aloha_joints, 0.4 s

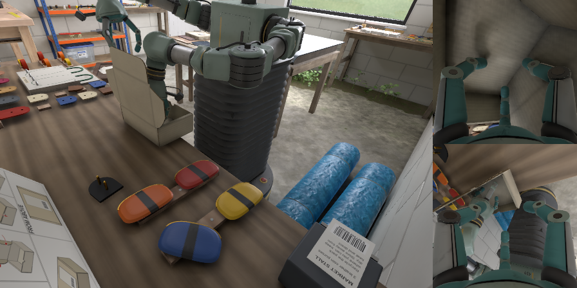R joints 111 35 -93 89 -91 97 -11, 525 -109 1030, 2 37 -93, -81 -54 -23, 73, tips 0 -44 147, 39 22 146, -39 23 147. L joints 87 19 -89 98 -140 105 104, 539 42 832, 24 0 -97, 51 85 12, 69, tips 0 43 147, 37 -22 147, -36 -21 147. Torso joints 262. Base. Camera 865 664 1242, -59 -55 -59, -71 70 6
[1.512, 0.340, -1.560, 1.711, -2.444, 1.837, 1.822, 0.49, 0.000, 0.043, 0.147, 0.037, -0.022, 0.147, -0.036, -0.021, 0.147, 1.936, 0.616, -1.620, 1.558, -1.585, 1.689, -0.184, 0.51, 0.000, -0.044, 0.147, 0.039, 0.022, 0.146, -0.039, 0.023, 0.147, 0.262, 0.000, 0.000, 0.000]

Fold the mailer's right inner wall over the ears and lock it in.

[1.511, 0.320, -1.556, 1.625, -2.434, 1.811, 1.781, 0.48, 0.000, 0.042, 0.147, 0.037, -0.022, 0.147, -0.037, -0.021, 0.147, 1.937, 0.615, -1.620, 1.555, -1.585, 1.693, -0.193, 0.51, 0.000, -0.044, 0.146, 0.038, 0.023, 0.146, -0.039, 0.022, 0.147, 0.262, 0.000, 0.000, 0.000]
